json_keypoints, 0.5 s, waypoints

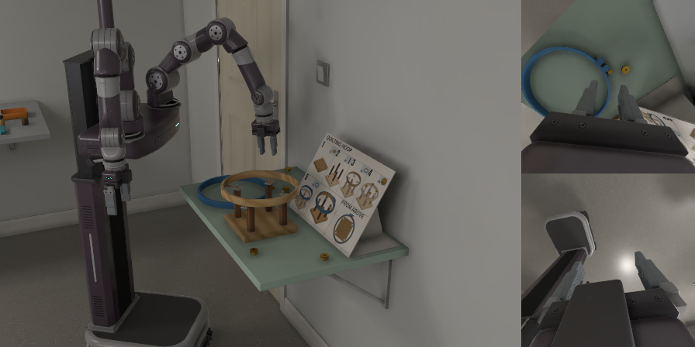R 117 -398 151, 0 0 -100, 0 -100 0, 94. L 482 144 161, 8 10 -99, 98 -21 5, 39. Base. Camera 942 -2072 972, -20 91 -37, 98 21 -1
{"right": {"points": [116.6, -398.6, 270.5, 117.1, -341.1, 150.8, 117.2, -455.1, 150.3]}, "left": {"points": [472.7, 132.4, 279.8, 510.6, 138.2, 162.4, 453.4, 150.7, 159.2]}, "base": [0.0, 0.0, 0.000]}

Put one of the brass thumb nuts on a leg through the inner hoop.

{"right": {"points": [116.7, -398.1, 270.6, 117.2, -340.7, 150.8, 117.4, -454.7, 150.5]}, "left": {"points": [513.5, 322.1, 203.9, 540.4, 336.2, 84.2, 486.5, 313.2, 83.7]}, "base": [-0.1, 0.2, 0.000]}
